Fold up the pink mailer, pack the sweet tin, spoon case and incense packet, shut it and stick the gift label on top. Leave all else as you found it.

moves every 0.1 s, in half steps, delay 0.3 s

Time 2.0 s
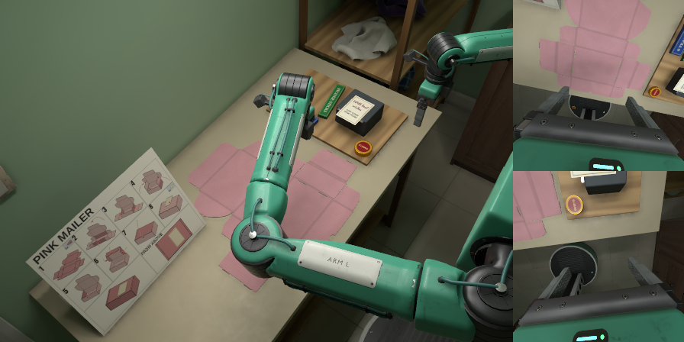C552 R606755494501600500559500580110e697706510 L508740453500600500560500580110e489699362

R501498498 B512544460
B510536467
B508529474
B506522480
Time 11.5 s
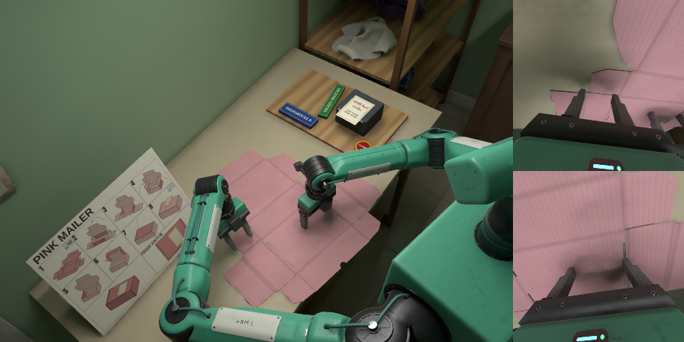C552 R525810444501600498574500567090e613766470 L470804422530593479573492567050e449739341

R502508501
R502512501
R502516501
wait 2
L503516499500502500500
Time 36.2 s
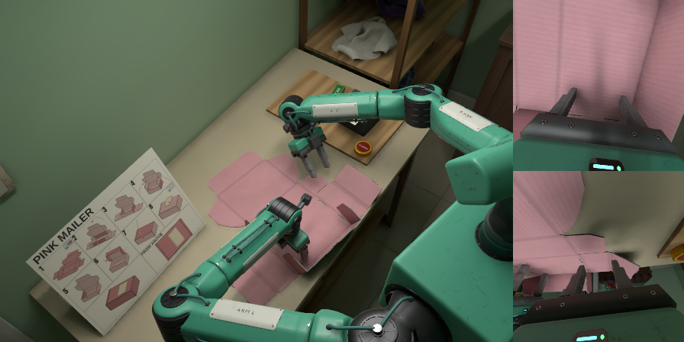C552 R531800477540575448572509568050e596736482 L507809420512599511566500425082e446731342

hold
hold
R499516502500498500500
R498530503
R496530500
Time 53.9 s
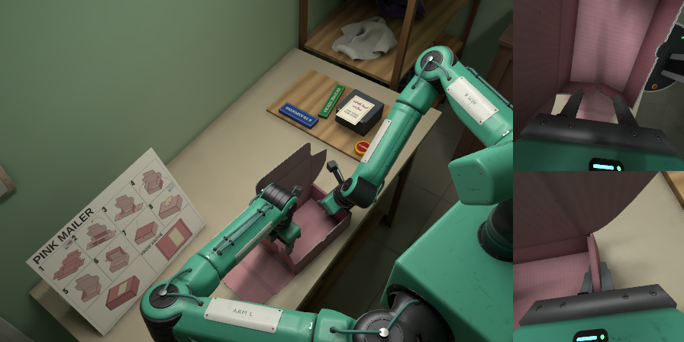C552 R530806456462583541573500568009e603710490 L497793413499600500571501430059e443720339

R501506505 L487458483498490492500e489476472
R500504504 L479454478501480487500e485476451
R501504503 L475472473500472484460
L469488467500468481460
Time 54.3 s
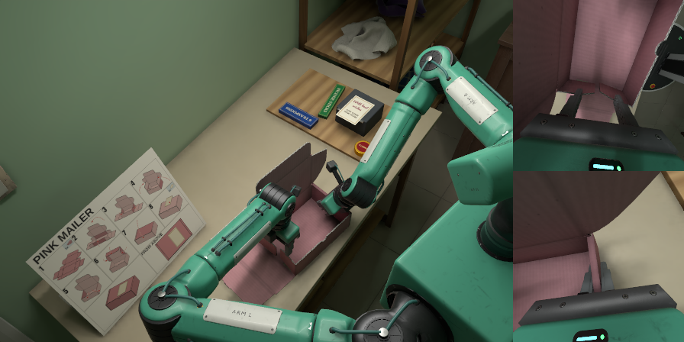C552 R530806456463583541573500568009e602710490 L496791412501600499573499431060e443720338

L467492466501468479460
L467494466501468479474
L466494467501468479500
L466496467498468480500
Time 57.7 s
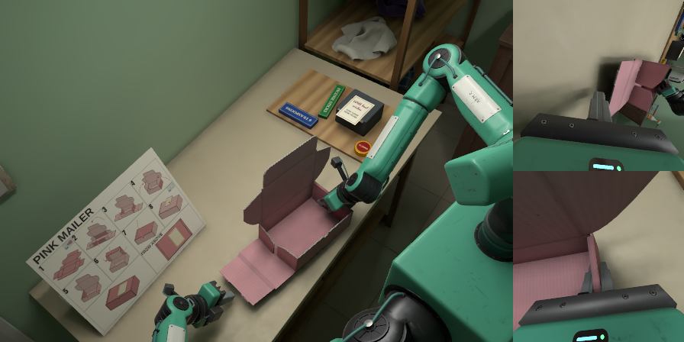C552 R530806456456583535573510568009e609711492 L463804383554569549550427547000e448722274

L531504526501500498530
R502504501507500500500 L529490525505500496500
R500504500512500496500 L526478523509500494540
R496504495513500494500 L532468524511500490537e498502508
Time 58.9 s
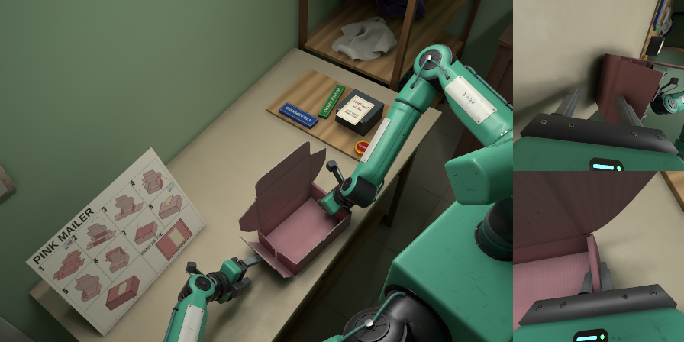C552 R530806456462583541573499568009e603709490 L481796399560558555543419540070e446726283

R502504501503502502500 L544486539483500520480e477468575
L537492535478500524500e477458584
L533500530474502527500e480458591
L529506522473502528500
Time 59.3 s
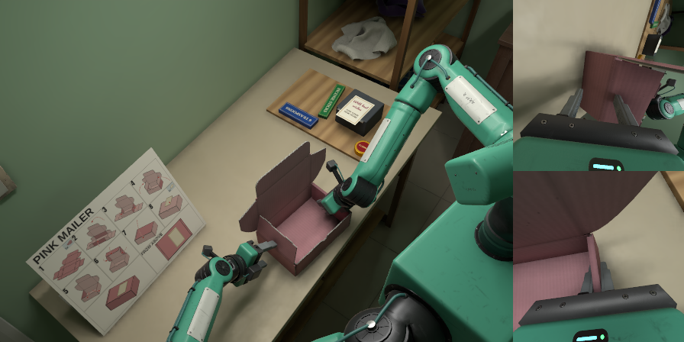C552 R530806456462583541573499569009e603709490 L491792408559561554544420541057e443727292

L522508518473500528500
L514504508482500517500
L507502504493500507497
L506502501
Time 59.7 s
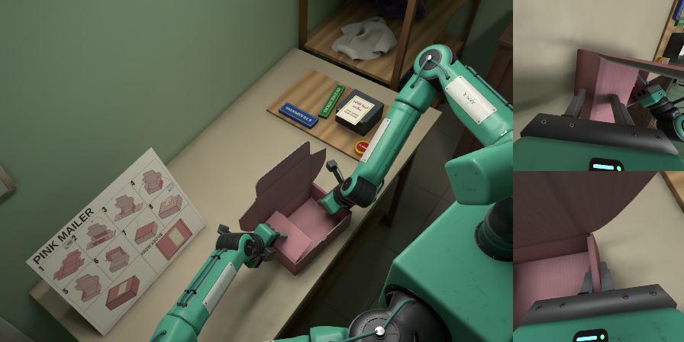C552 R530806456463583541573499568009e603709490 L497792414546578542558438553050e439718309

hold
hold
hold
L506504501494498513495
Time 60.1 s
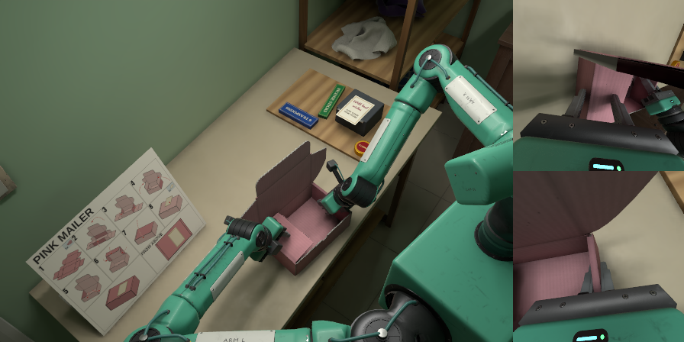C552 R530806456463583541573499568009e603709490 L498793415538585535563448558049e439716316

L505506503491496527490
L504508505488496535500
L505508508488494535494
L501510505490494536500
L500510507492496535495
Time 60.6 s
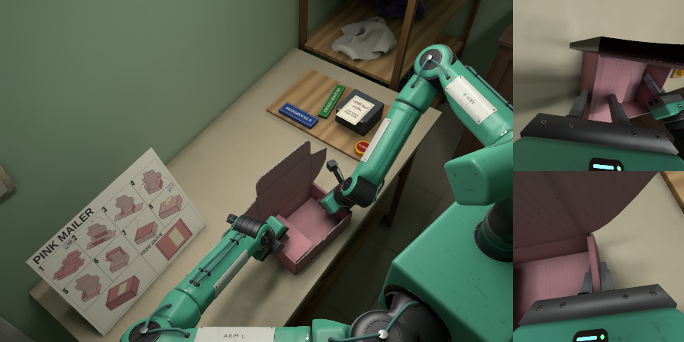C552 R530806456462583541573499568009e603709491 L498793414532589533565454560041e439714320

L496514507497496536500
L492516509500498535500e515500560
L488520512506498536500
L482522515513498536500
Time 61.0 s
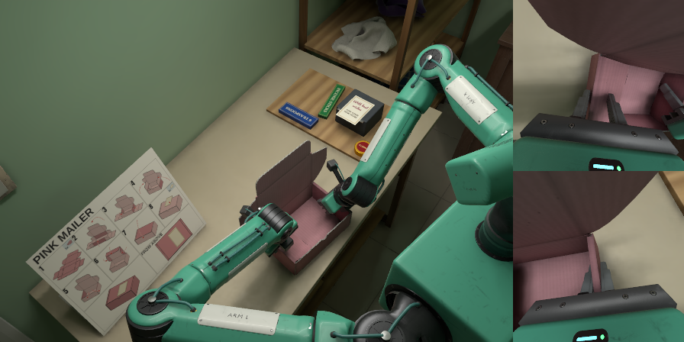C552 R531806457463583541574499567009e603709490 L497795415502597525572482566033e440711333

L479522515520498533500
L478524517524500529503
L480532514521500522500
L483534513515500514500e507530507
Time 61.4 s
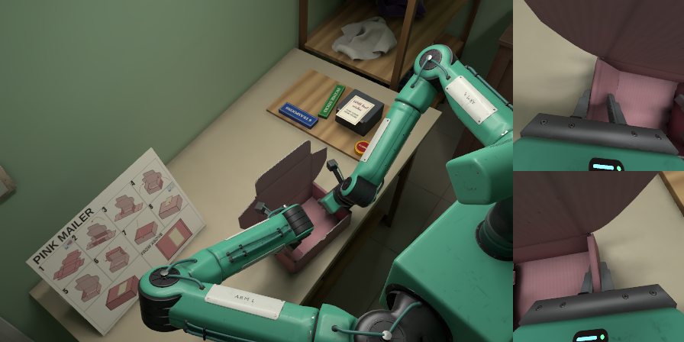C552 R531806457463583542574499567009e602709490 L495797417476593528574498568032e443712344

L489522507507500507500
hold
hold
hold
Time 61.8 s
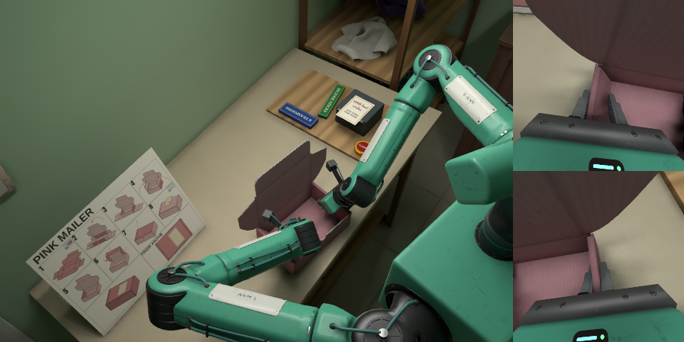C552 R530806456463583541574499567009e602709490 L491803420462583541574500568035e445719346

L499500497
hold
hold
L494502491499500502465
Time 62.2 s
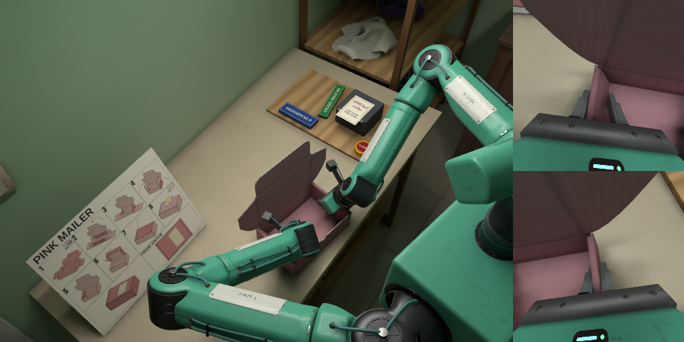C552 R530806456463583541573499568009e602709490 L490804421462582542574500568035e445719346

L487502487
L488498488
L493496493
L500498500
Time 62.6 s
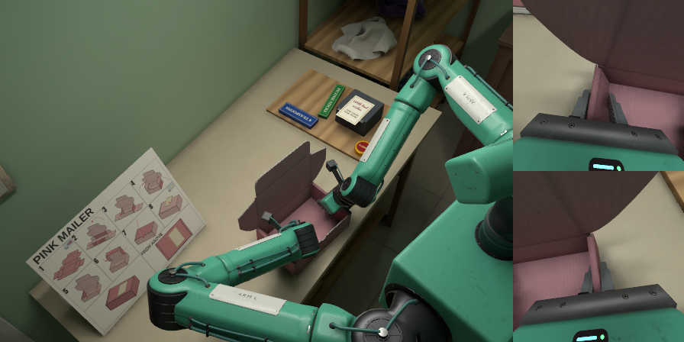C552 R530806456463583541573499568009e602709490 L490804420461582542574500568033e445719345

L500496500
hold
hold
hold
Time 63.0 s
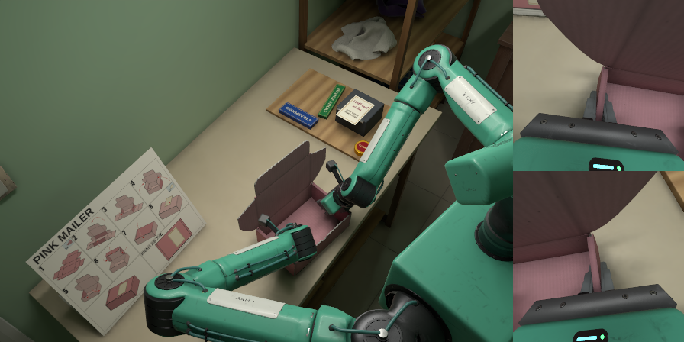C552 R530806456463583541574499568009e602709490 L488804419462582542574500567009e444719343

hold
R500506500505500503507 L500506500500498500507
R500510500 L500514500
R500514500 L500518500
R500516500 L500526500500498500507
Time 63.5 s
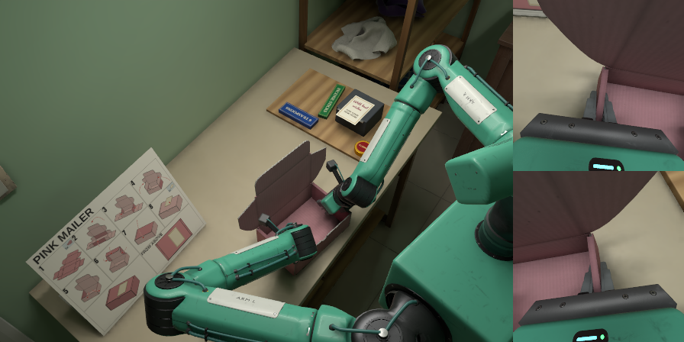C552 R530806456463583541574500568009e602709490 L488803419461582542574500567009e444719343

R500520500502498504507 L501530498500498500507
R500522500 L501530498e505512510
L500526500e505512510
hold
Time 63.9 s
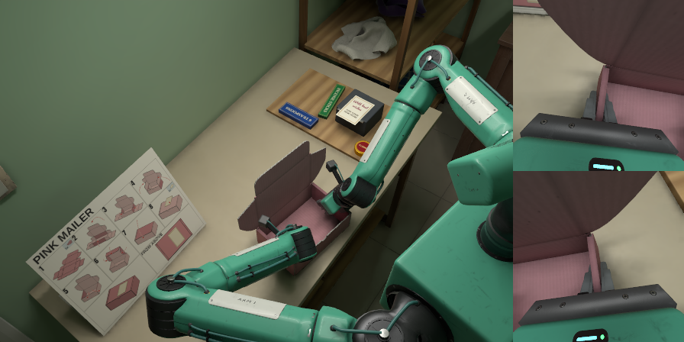C552 R530806456463583541574499568009e602709490 L488805419462582542574500567010e444720343

hold
R504510498503500502521 L501510498504500505520
R507492493 L507492493
R521454480 L518456478502498504500
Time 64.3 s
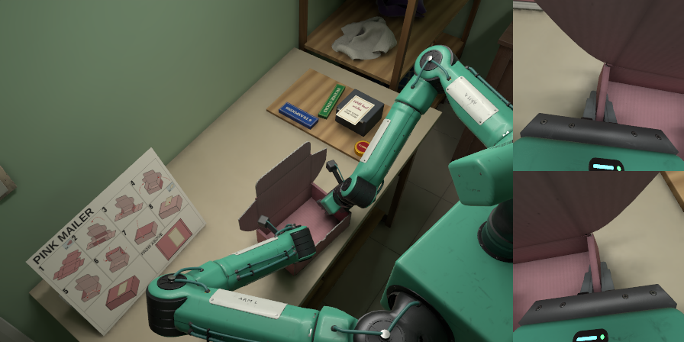C552 R530806456463583541574499568009e602709490 L488806419463583541574500568009e444720343

R534418467502498504500 L531420465502498501500e490462489
R538398465497500501500 L528402458499498497500e488446481
R533408476492504498500 L517414461498498492500e486450466
R521436489482512498500 L502446473498492480500e485464451
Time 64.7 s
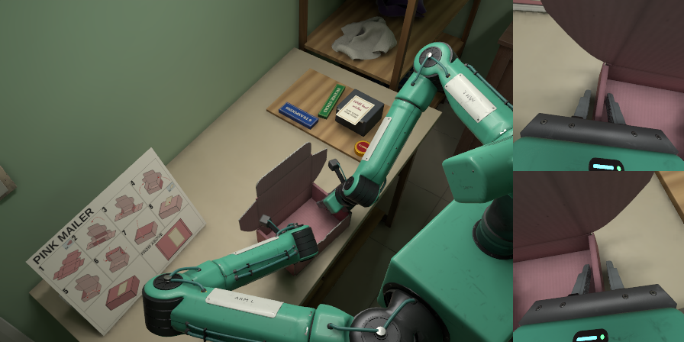C552 R533801454463583541574499568030e603708491 L490801416463583540573500568029e443719342

R510462499472518499510 L495472485498488468500
R505474503468522502500 L492486490499486464500
R505476503468522502500 L492488490499486464500
R507474504467522501500 L490486489499486464500
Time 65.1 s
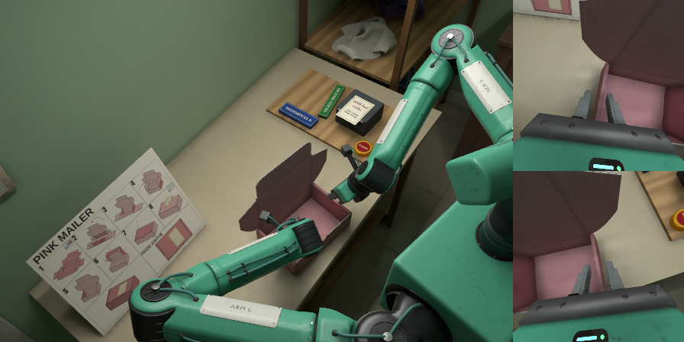C552 R538784449465587535577505563030e610696492 L493786409470587538570493571029e441709335

R506474506467522501500 L490486489499486464500
R505476508468522502500e547492503 L487488490499486464500
R502476508468522502500 L486488492501486463500
R503476507468520502500 L485490491501486463500
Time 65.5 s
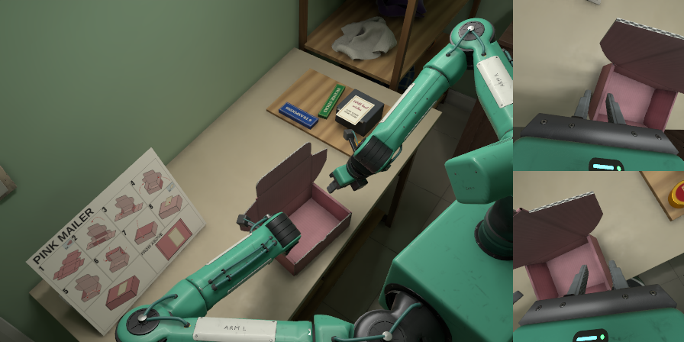C552 R539779450469593519586519547040e621694494 L491783407490593535559477577029e438707321

R505474508467520501500 L485490491499486464500
R505474508467522501500 L485490491499486464500e503494457
R504476509467522503500 L485488491499486464500e504500458
R504476509468522502500 L483488490499486464500e505506461
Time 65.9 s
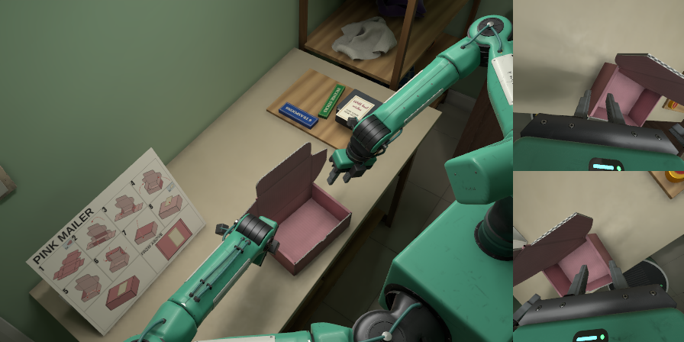C552 R539774452470595502592529528040e631693495 L487781405512593535543464583029e438707308

R505474508468522502500 L484490488499486464500
R505476508467522501500 L486492489499486464500
R504474509468522502500 L485488491499486464500
R504478509468522502500e528510496 L485490491500486462500
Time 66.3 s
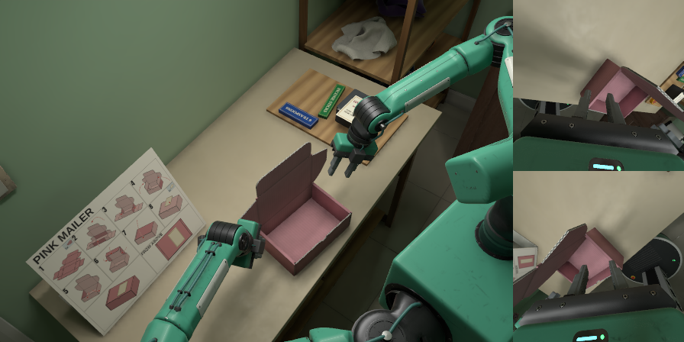C552 R540769454468593484594533505040e641694495 L484779404532588535523456587029e439707299

R502478508467520503500 L485490491501486463500
R500478507466520502500 L485490491500486465500
R498478508467522501500 L485490493499486464500
R495480509468522502500 L487490494499486464500
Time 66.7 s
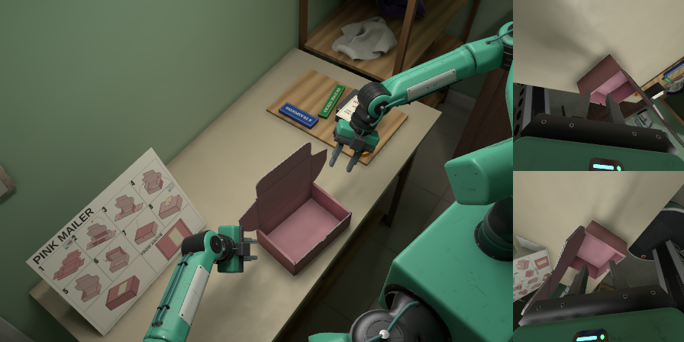C552 R540764456463587469593533481040e649697494 L480777402551577539502454589029e441710292

R494478510468522502500 L486490496499486464500
R490476513467522501500 L485490498499486464500
R483472516468522502500 L484490500500486465500
R475474518468522502500 L479488504500486465500
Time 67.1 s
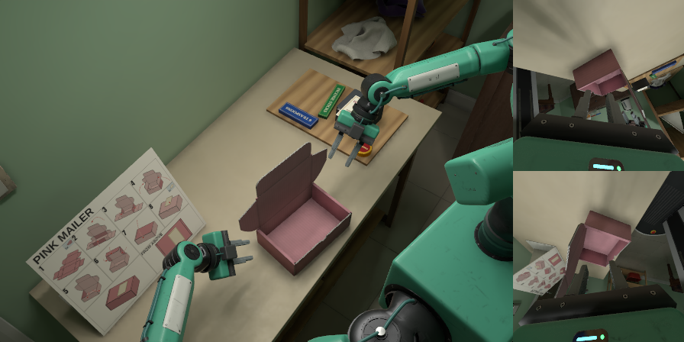C552 R539760458456578455588527460040e654700493 L477775401565562544481457588029e442713287

R471476517467522503500 L470484510499486464500
R467480515467522503500 L454478533499486464500e498534529
R465486511468520502500 L441474555499486464500e499556548
R457494502473518502500 L436474571500486465500e502570562
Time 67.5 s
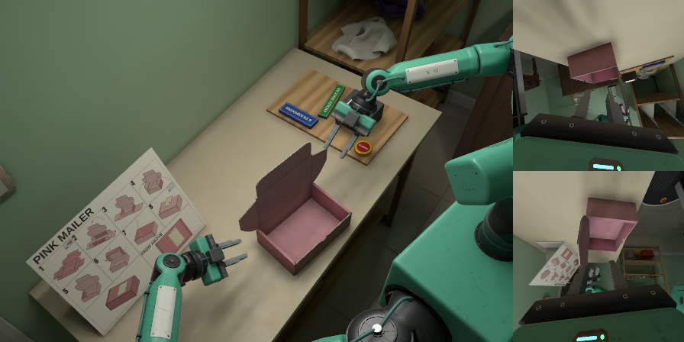C552 R535755462447566446579515441040e656704493 L472773401574544551461466586029e443717285

R449508488478516501500 L441476577500486465540e507578570
R438524464487510502500 L465480577499486464540e512576568
R436540447496502500460 L496486575499486464540e518574558
R460530459500500500500 L534490575499486464520e527582547
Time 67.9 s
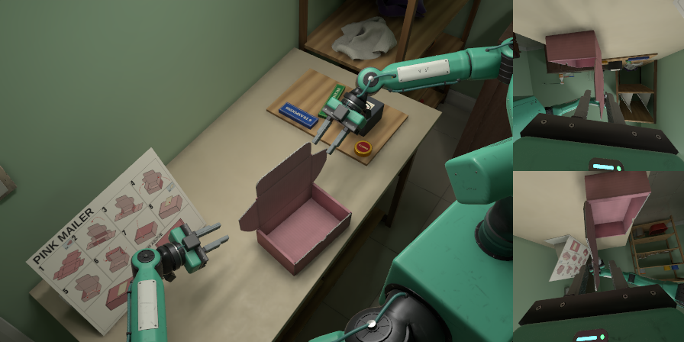C552 R528753464439554442571503429040e653708493 L461768411577527557447477582029e443727293

R487512483 L562496564499486467500e538590530
L565498512499490478500e538572488
L555496461e531544449
L557496446e529534441
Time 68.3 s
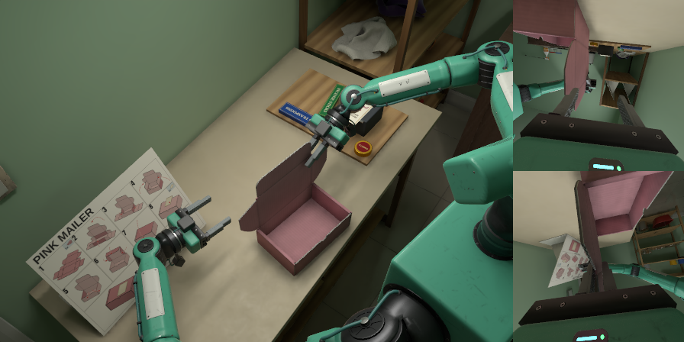C552 R515759456437551441568499427004e641712494 L460766429576505565435496576075e447743305

L572500462e532540459
L580500495e535548489
L579500525e529546518
L565498551e516534547
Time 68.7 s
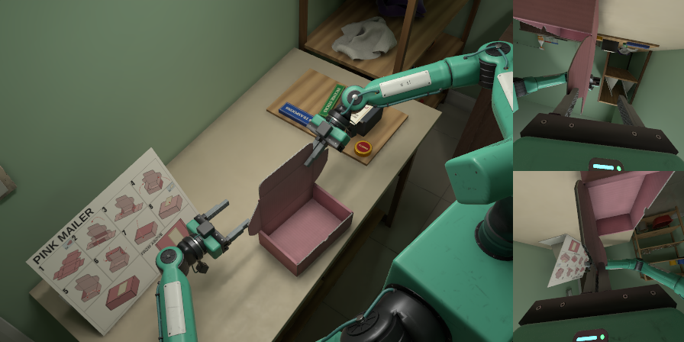C552 R516759455438551440569499427002e641712494 L473765423573501568432500573075e454754297

L549498563501500498460e505522561
L531498545501500498460e503514544
L523498516500500500460
L517498499501500503460
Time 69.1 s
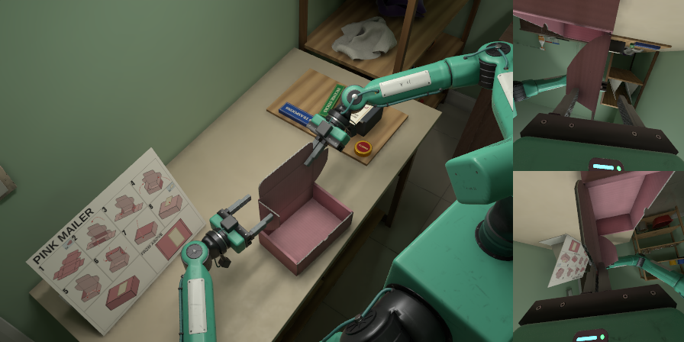C552 R516759456437551441568499427002e641712494 L487765430574501568432500574074e459763298

L516498496502500501475
L512500500500498500500
hold
hold
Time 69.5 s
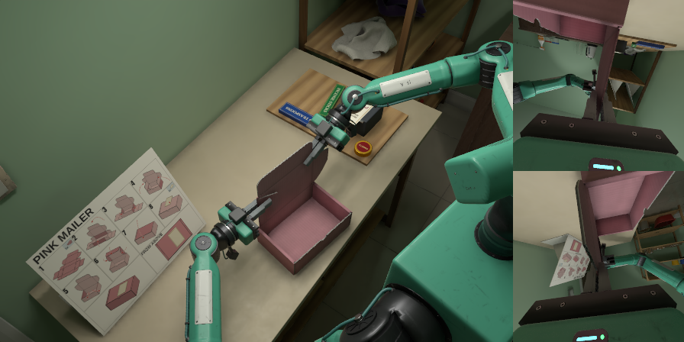C552 R516759456437551442568500426002e641712494 L491765433574500567433500574007e460764303

hold
R497498493499500502523
hold
R499498497 L503498499
hold
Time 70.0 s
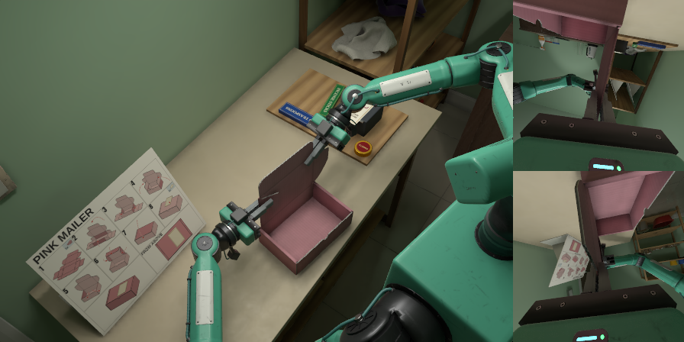C552 R516759456437551441568499427002e641712494 L492765433574500567433500574007e460764303

R514486511
R537468532
R550458552e547478496
R546458566e543478496
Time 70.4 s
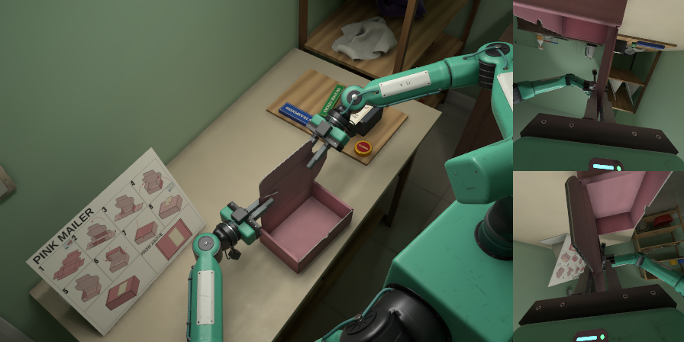C552 R516759456437550441568499427025e641713494 L492765434573500568432500573007e460765303

R522472572e513492498
R491492579
R470520568501500498540
R465548554501500498540
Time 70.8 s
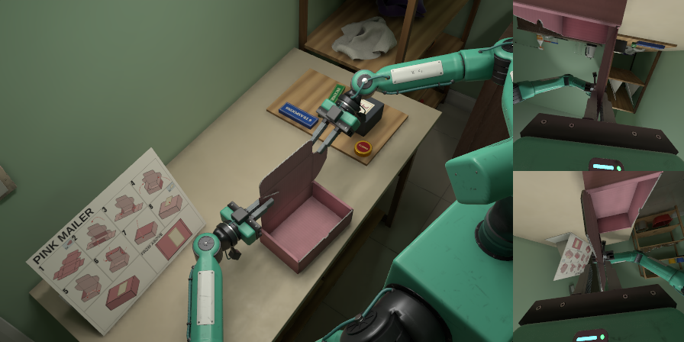C552 R523753463437550441568500427025e650709494 L492765434573500568432500573007e460765303

R472568530502500501540
R486582508502500501522
R510568487
R542536469
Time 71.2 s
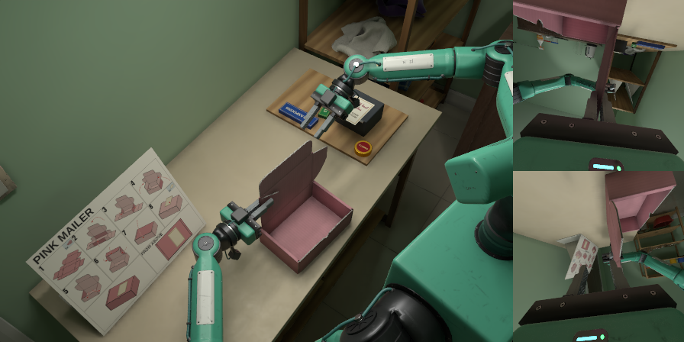C552 R520755480437551441568499427053e644712494 L492765434573500568432500573007e460765303

R557508453500502500500e555494494
R548498433e548490494
R520496421e520492498
R491498419e489496503
